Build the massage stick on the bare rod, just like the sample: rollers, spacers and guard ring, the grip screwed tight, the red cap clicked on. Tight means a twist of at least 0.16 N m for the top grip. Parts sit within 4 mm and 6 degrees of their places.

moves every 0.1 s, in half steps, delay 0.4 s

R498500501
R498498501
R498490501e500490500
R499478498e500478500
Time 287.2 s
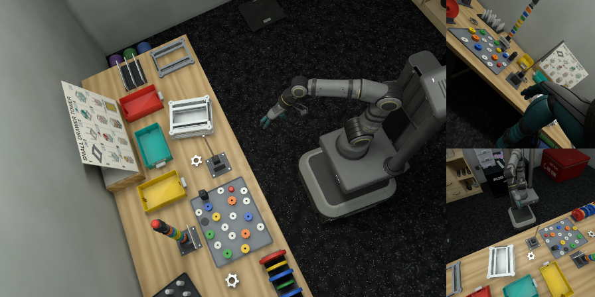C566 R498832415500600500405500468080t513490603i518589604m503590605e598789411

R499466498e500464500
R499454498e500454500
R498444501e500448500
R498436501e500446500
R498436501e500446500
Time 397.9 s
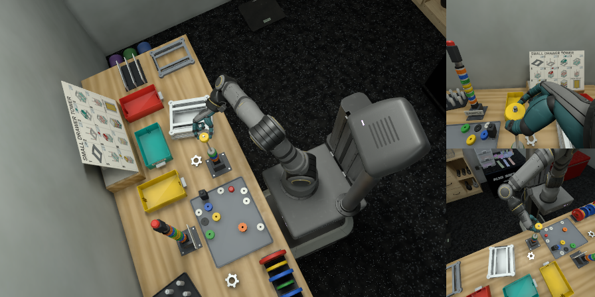C566 R429800388499571430400501502021t513515604i513560605m506538553e490737360

R502584499e457536515
R500564500
R500544500
R499528498
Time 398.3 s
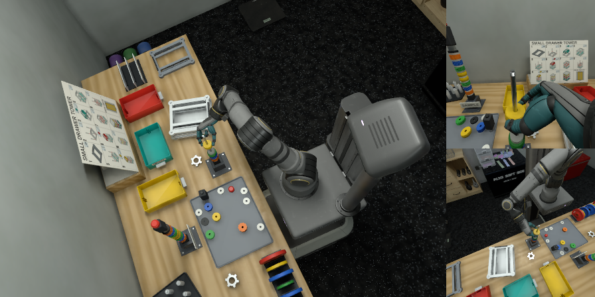C566 R429818389499571430400501502021t514515605i512560606m506538553e481743362

R500514500
Rt499512498i502487497
R500502500
hold
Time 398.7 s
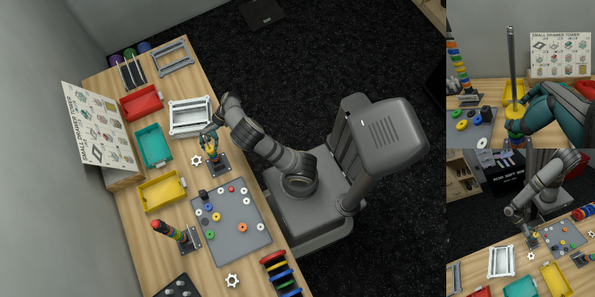C566 R429828388499571430400501502021t514515605i512560606m506538553e475749365

hold
R499498498t500510498i502490498
R498498501t500504499i501496499
R499496513t500499500i500501500
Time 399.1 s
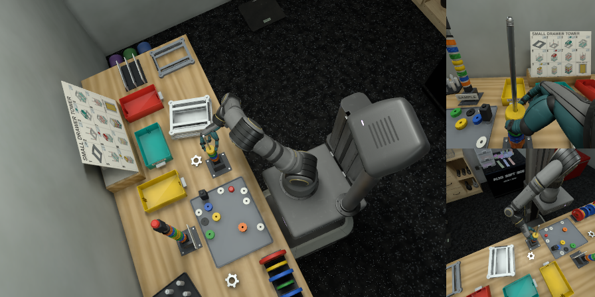C566 R429830388499571430400501502021t514515605i512560606m506538553e474749365

R501492529t500499500
R505488545500498500500t500498500i499502500
R509482555500496500500t500498500i500502500
R518480546500492500500t500495500i500508500m500499504
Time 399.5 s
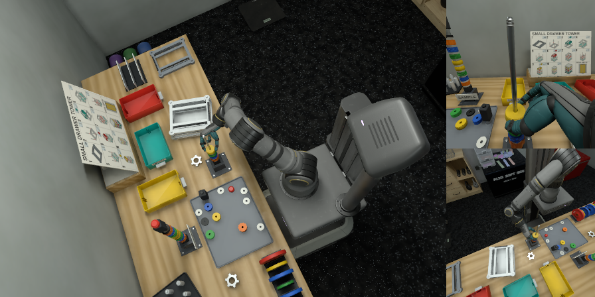C566 R429830388499571430400501502022t513515604i512560606m506538553e474749365

R528482529501486502500t500497500i501506500m500500505
R544484504503476500500t500499500m500500505
R557486480503466500500m500500505
R569494452506454501500m500499504
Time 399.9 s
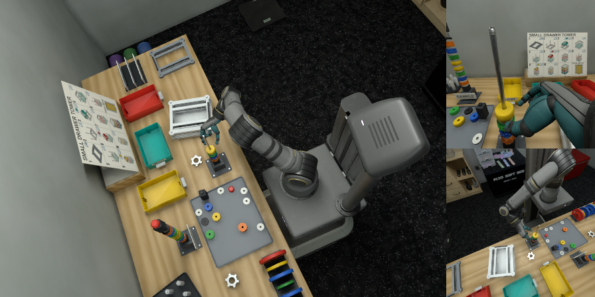C566 R430828395500571430400501501025t513513604i512563606m506538553e473751369

R576502427506446501500m500499503
R576512406506442501500e513474459
R571520395506440501500e513474452
R562528386507438503500e513474449
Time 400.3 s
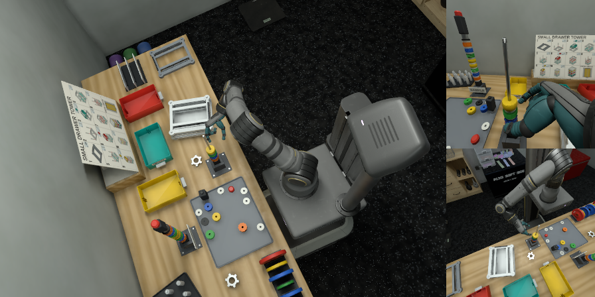C566 R438825396510572432401500486030t513510604i513568606m506537560e474751371

R557532382505438504500e518476449
R555538379505440504500e519478450
R551542377505440504500e517482451
R545546376505442507500e515486451
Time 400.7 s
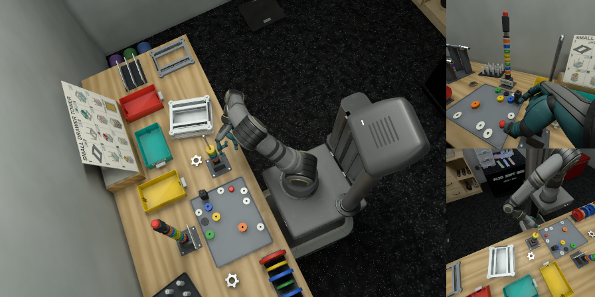C566 R451828381530575441411500455029t513510604i513568606m506536562e477747365

R542548378505442507500e510492452
R540550379505444507500e503498452
R538552379505444507500
R536556380503446508500
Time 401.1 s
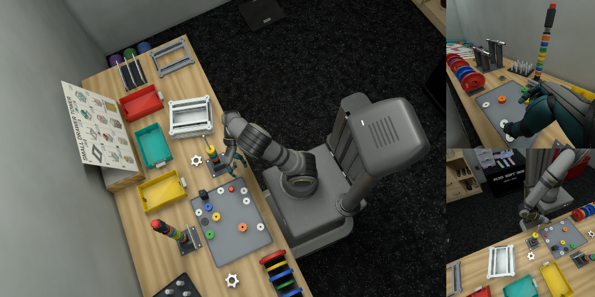C566 R460835361546578457432500427029t513510604i513568606m506536562e480743357

R533560382502448506500
R532566388500452507500
R527570396500454507500
R523574414499462506500
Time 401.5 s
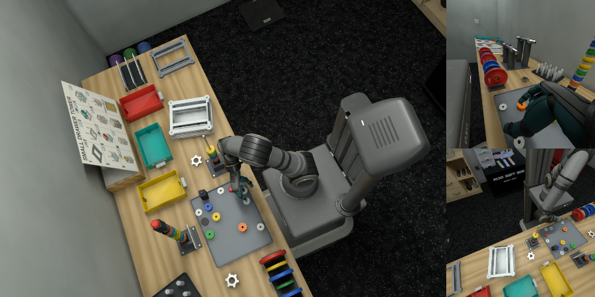C566 R467843341554581476460500409029t513510604i513568606m506536562e481742348

R516574435501472504500
R509574460500484503500e460554460
R505568479500492503500
R501554492
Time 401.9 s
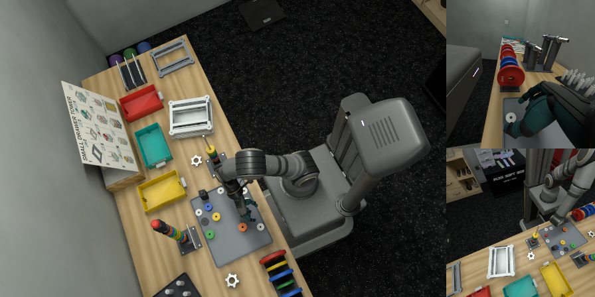C566 R471853325556583491484500401029t513510604i513568606m506536562e477746339

R500536497
R500518500
hold
R498502501
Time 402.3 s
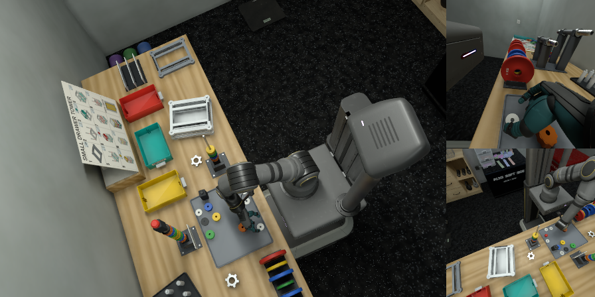C566 R473866316555583499498500400029t513510604i513568606m506536562e470755332

hold
hold
hold
hold
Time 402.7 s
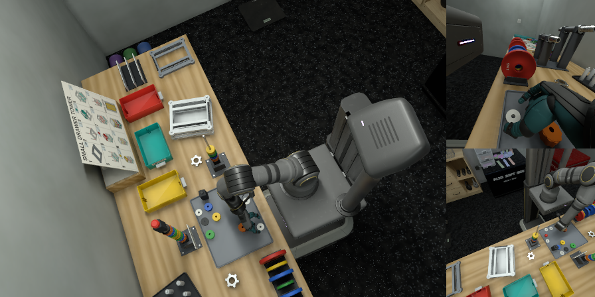C566 R474871316555584499498500400029t513510604i513568606m506536562e467759331

hold
R501498502
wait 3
R502508496t500503500i500498500
R506516491i500497500
R505526489t500507499i501493499m500500499
R504530492t499501500i500499500m500500501
R502528496i499500500
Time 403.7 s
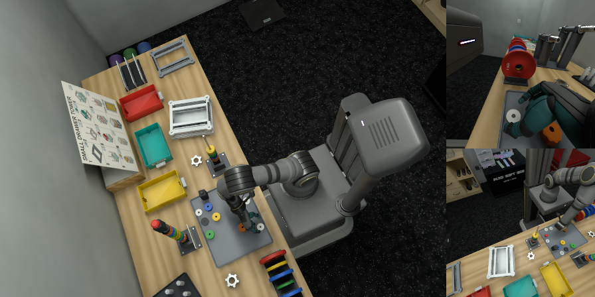C566 R474871316554584499498500400029t513510604i513568606m506536562e467759331

R500522500i499502500
hold
hold
hold
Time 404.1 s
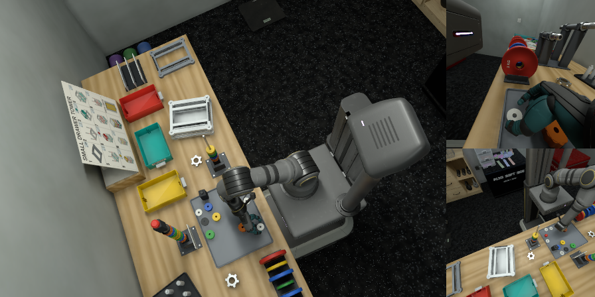C566 R474874314555584499498500400022t513515604i513564605m506536562e465762331

Rt500503500i500497500
Rt500505500i500495500
hold
Rt499505500i500495500
Rt499505500i500494500
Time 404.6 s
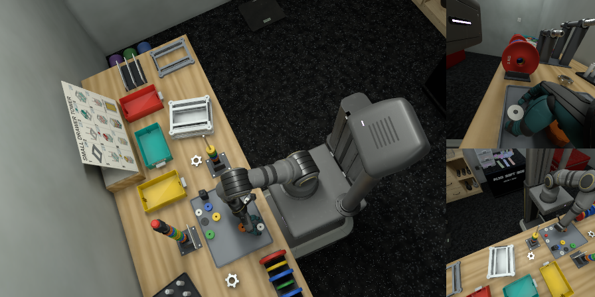C566 R474877314554584499498500400024t513514604i512565605m505536563e464764330

hold
R500502500t499501500i500497500
Rt500506499i501493499m500500499
Rt500508498i501491498m500500497
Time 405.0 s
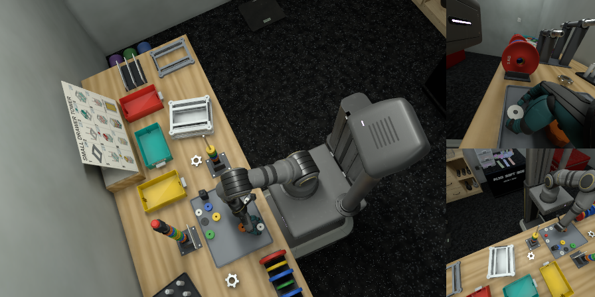C566 R474877314554584499498500400019t513518605i512562606m506536563e464764330

hold
Rt500508498m500500497
Rm500500497
hold
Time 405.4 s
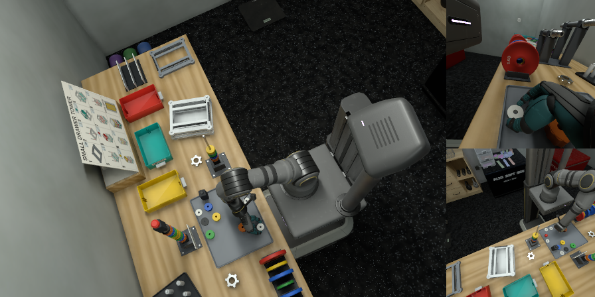C566 R474877314554584499498500400016t513519605i513559606m506536562e464764330

Rm500500497
hold
R500492500
R501478502m500501498
R499456506500502500500t500506499i501494499
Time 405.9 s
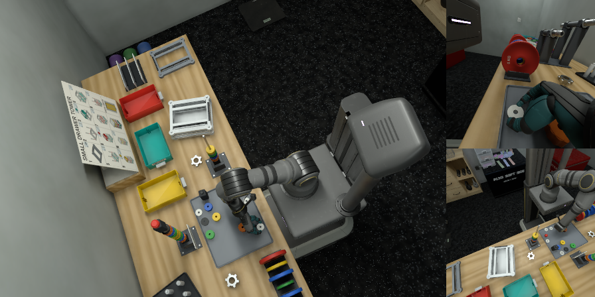C566 R474877314554584499498500400014t514520604i513558605m506536557e464764330

R496432512500504500500t499505499i500496499m500501500
R491416528500512500500m500500501
R483404549500522500500m500500502
R475400569499530498500e558428548
R471398581499536498500t501505499i501494499e561434550
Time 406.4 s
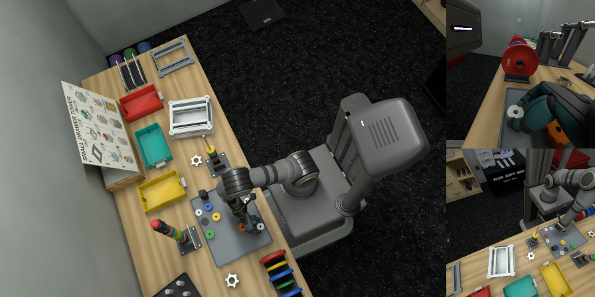C566 R475875314554584499498500400015t514520604i513558605m506537555e465761331

R467400589500540497500t501506499
R464402591500542497500i501493499
R459404592500542497500t500507499m500500499
R456406591499542498500i501493499m500500498
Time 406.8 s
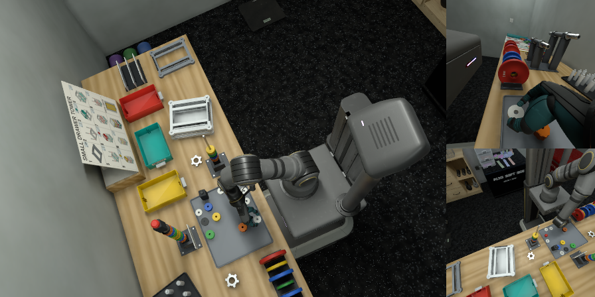C566 R472859321553584493487500401015t513520604i512559605m506537556e474749337

R454406591500540500500
R451406590500542500500
R447406588502542499500
R444406588500542497500
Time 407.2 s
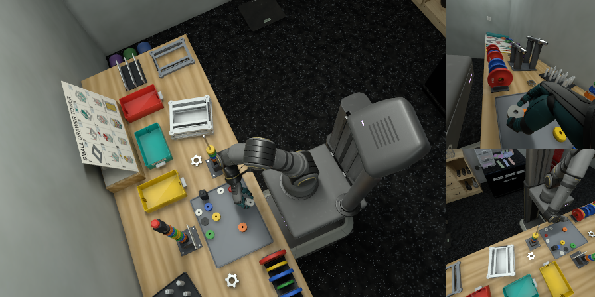C566 R466842336550584480464500407015t513520604i512558605m506537556e485739346

R442408584499542498500
R441408583499542498500
R438408582500544500500
R437410581500546500500
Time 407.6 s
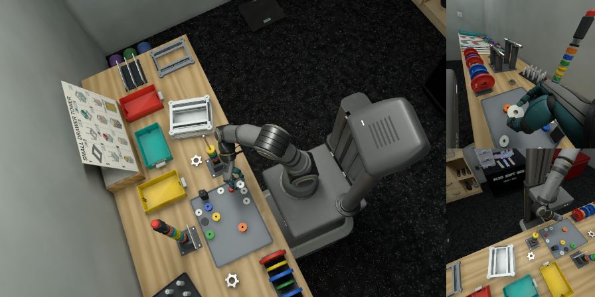C566 R458826351544584469442500419015t513520604i513558605m506537554e494735352

R437410581500548500500
R437410581500552500500
R439414577500556500500
R444418570500558500500
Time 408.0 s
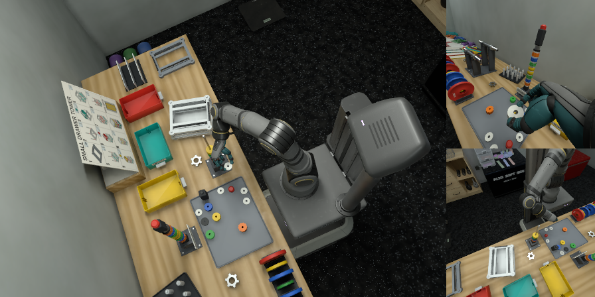C566 R448811365535584459424500435015t513520604i513558605m506537554e497734355

R453430559500556500500
R465444544500550500500
R476464532500544503500
R485482520500534503500i501494499
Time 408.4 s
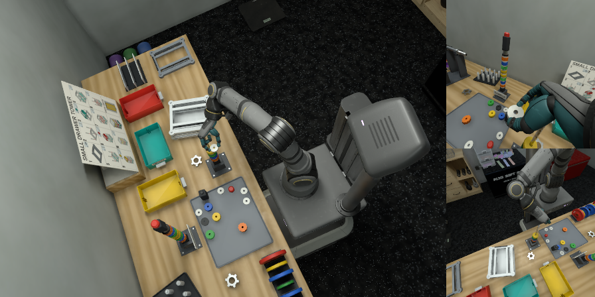C566 R439797377524584451410500457015t513520604i513558605m506537554e497734356

R491504511500524500500t500504499i500496499m500500501
R495524506500516500500
R497534502m500500502
R498532501
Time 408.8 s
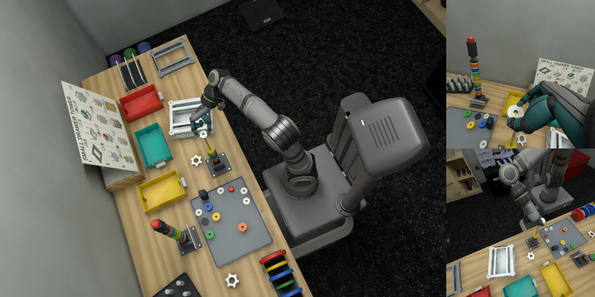C566 R431785387506584446400501490015t513520604i513558605m506537554e501733357

R498524501
hold
hold
R499502498
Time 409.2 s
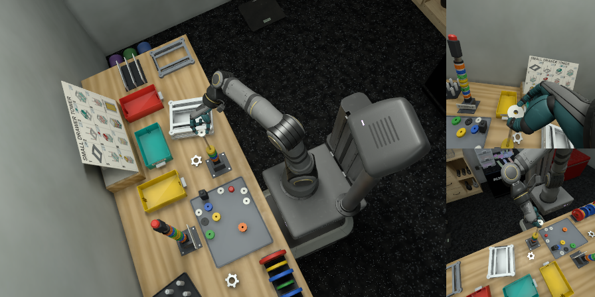C566 R429788388499584445400500502015t513520604i512558605m506537555e504733357

hold
hold
hold
hold
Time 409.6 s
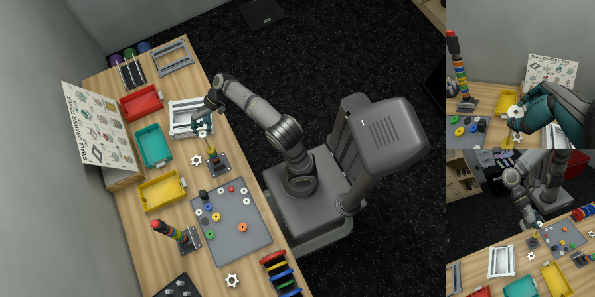C566 R429790389499584445400500502015t513520604i512559605m506537556e503733357

R497500500
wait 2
R499502498
hold
R500506497
R499508498
R499512498
R499512498
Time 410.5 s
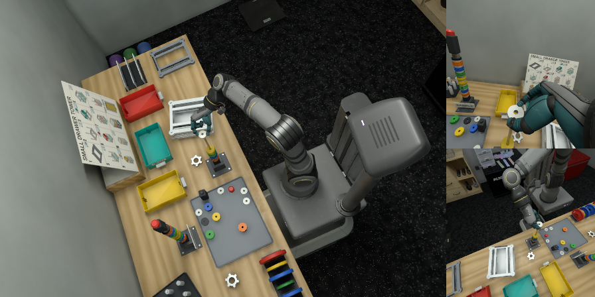C566 R429791388499584445400500502015t513520604i512559605m506537556e503733357

R499516498
R499522498
R498532501
R498540501
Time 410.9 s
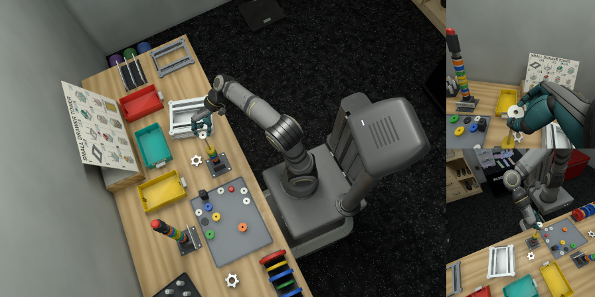C566 R429792388499584445400500502015t513520604i512559605m506537556e502733357

R498552501e471508496
R500566500e462512497
R499582498e450516498
R499594498
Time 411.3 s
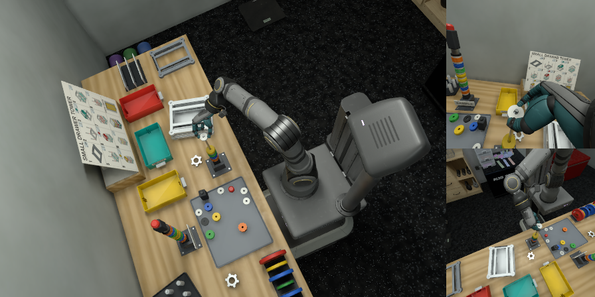C566 R429797388499584445400500502015t513520604i512559605m506537556e501733357

R498594501
R500586500
R500570500t500506499i502495499
R500554500i502494499
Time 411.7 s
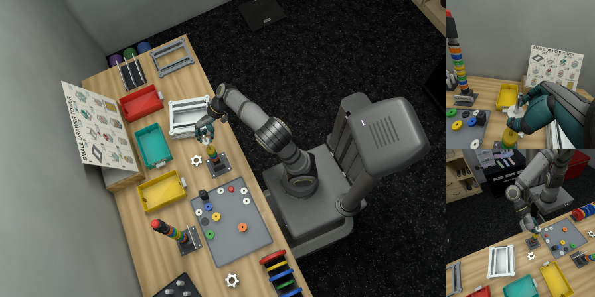C566 R429808388499584445400500502015t513520604i512559605m506537556e495735357

R500536500t500505499i501496499
R499522498
R499512498
hold
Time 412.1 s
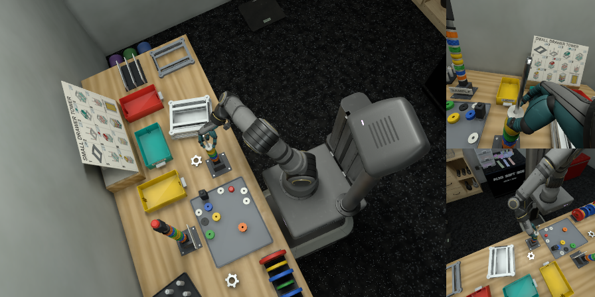C566 R429821388499584445400500502015t513520604i512558605m506537556e485739358

hold
hold
Rt500503500i500497500
R500498503t500501500i500499500
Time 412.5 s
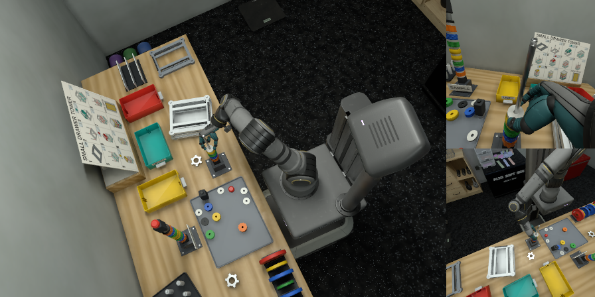C566 R429826388499584445400500502015t513520604i513559605m506537556e483741359

R500494514t500499500i500501500
R501492529t500499500i500501500
R503488547t500498500i500502500
R509484555t500495500i500505500m500500502
R518482546502498499500t500492500i500508500m500499503
R529484528t500493500m500499504
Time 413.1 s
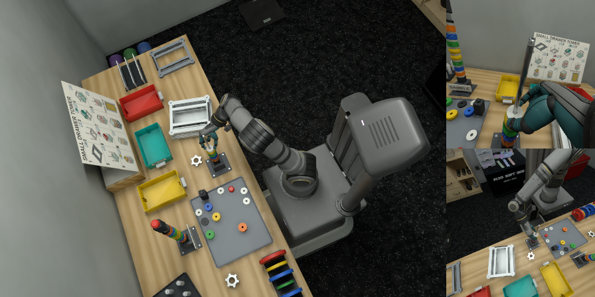C566 R429826389499584445400500502016t513519604i513559605m506537556e482741360

R544488501503496500500t500495500i500504500m500500504
R557494477503492500500i500502500
R562504449503490500500
R557514428502488499500
